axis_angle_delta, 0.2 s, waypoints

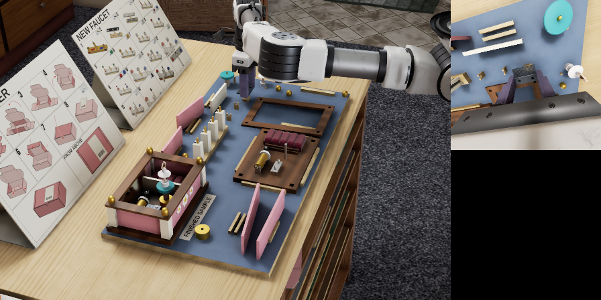R 786 -87 58, 0 1 -100, 18 -98 -1, 42. Base. Camera -72 1401 1060, 44 -69 -57, -86 -52 -2

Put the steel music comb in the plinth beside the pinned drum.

position: -3.0 3.4 1.2; rotation: -0.24 0.97 -0.04 0.1; gripper: 3.8
